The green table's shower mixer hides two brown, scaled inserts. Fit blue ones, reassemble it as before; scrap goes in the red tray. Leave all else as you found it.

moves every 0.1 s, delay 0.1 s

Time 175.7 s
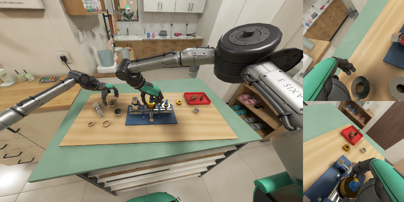C541 R500590353500600501596500529048t516515624i525578625m506577625r490543556l478542551e548518313 L439601371500600500457500410075t515498624i524409625m506409625r490460566l479461560e395556272 E489536

R501500499500443499500m500503500r500498504l500499503
R500500499499442499500t499500500i499500500e545488491
R500499500499442500500i499500500r500498507l501498506e547490488
R500499500500442500500r500500504l500500503
R501500499500443500500r500500504l500500503
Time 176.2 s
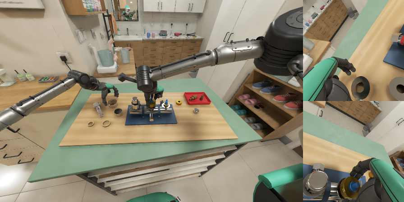C541 R499589353500600500518500598052t515513624i524580625m506580625r490541562l478540556e572510308 L439600371500600500457500410075t515498624i524409625m506409625r490460566l479461560e394556272 E489536

R501500499500443500500m501500500l500500502e545508484
R501500501499447500500r500500502
R500499501499451500500
R500500501499455501500r500499501l501500501e519509492
R500499501500459501500r500499501
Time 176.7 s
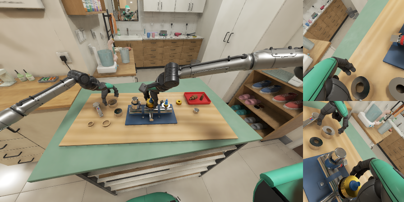C541 R499589352501600500434501575052t515513624i524580625m507580625r490541565l478540558e589514301 L439600371500600500457500410075t515498624i524409625m506409625r490460566l479461560e394556272 E489536

R500499502500461501500
R500500501500461501500r500500501l500499501
R500500501499460501500
R501500501499459500500
R500500500499454499500
